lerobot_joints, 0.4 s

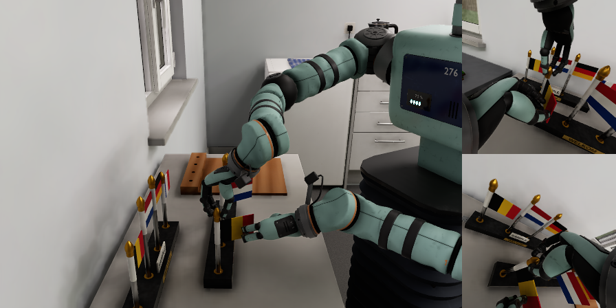R joints 80 17 -66 65 88 -133 162, 584 -61 166, 0 -1 -100, 56 -83 1, 11, tips 13 27 104, 21 53 105, 1 49 105. L joints 41 28 -56 99 14 -46 130, 516 -43 116, 19 -83 -53, -98 -22 0, 13, tips 13 -27 105, 18 -52 105, 4 -52 105. Torso joints 272. Base. Camera 841 601 589, -37 -85 -38, -92 40 -1
{"right_j1.pos": 79.5, "right_j2.pos": 17.0, "right_j3.pos": -65.6, "right_j4.pos": 64.5, "right_j5.pos": 88.0, "right_j6.pos": -133.4, "right_j7.pos": 161.5, "right_grip.pos": 13, "right_thumb_x.pos": 12.9, "right_thumb_y.pos": 27.4, "right_thumb_z.pos": 103.7, "right_index_x.pos": 20.6, "right_index_y.pos": 53.1, "right_index_z.pos": 105.3, "right_middle_x.pos": 1.3, "right_middle_y.pos": 48.5, "right_middle_z.pos": 104.9, "left_j1.pos": 40.7, "left_j2.pos": 28.3, "left_j3.pos": -55.6, "left_j4.pos": 98.5, "left_j5.pos": 13.5, "left_j6.pos": -45.6, "left_j7.pos": 129.9, "left_grip.pos": 16, "left_thumb_x.pos": 13.2, "left_thumb_y.pos": -26.6, "left_thumb_z.pos": 104.5, "left_index_x.pos": 17.7, "left_index_y.pos": -52.2, "left_index_z.pos": 105.1, "left_middle_x.pos": 3.5, "left_middle_y.pos": -51.9, "left_middle_z.pos": 105.2, "t1.pos": 271.9, "forward.pos": 0.0, "left.pos": 0.0, "turn_left.pos": 0.0}

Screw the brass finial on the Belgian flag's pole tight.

{"right_j1.pos": 74.7, "right_j2.pos": 29.3, "right_j3.pos": -65.7, "right_j4.pos": 84.3, "right_j5.pos": 71.8, "right_j6.pos": -109.0, "right_j7.pos": 123.1, "right_grip.pos": 33, "right_thumb_x.pos": 12.9, "right_thumb_y.pos": 20.4, "right_thumb_z.pos": 104.5, "right_index_x.pos": 20.0, "right_index_y.pos": 61.4, "right_index_z.pos": 105.0, "right_middle_x.pos": 2.9, "right_middle_y.pos": 58.6, "right_middle_z.pos": 105.0, "left_j1.pos": 40.7, "left_j2.pos": 28.3, "left_j3.pos": -55.6, "left_j4.pos": 98.6, "left_j5.pos": 13.6, "left_j6.pos": -45.7, "left_j7.pos": 129.9, "left_grip.pos": 16, "left_thumb_x.pos": 12.8, "left_thumb_y.pos": -26.9, "left_thumb_z.pos": 104.6, "left_index_x.pos": 17.8, "left_index_y.pos": -52.3, "left_index_z.pos": 105.1, "left_middle_x.pos": 3.5, "left_middle_y.pos": -52.1, "left_middle_z.pos": 105.3, "t1.pos": 271.2, "forward.pos": 0.0, "left.pos": 0.0, "turn_left.pos": 0.0}
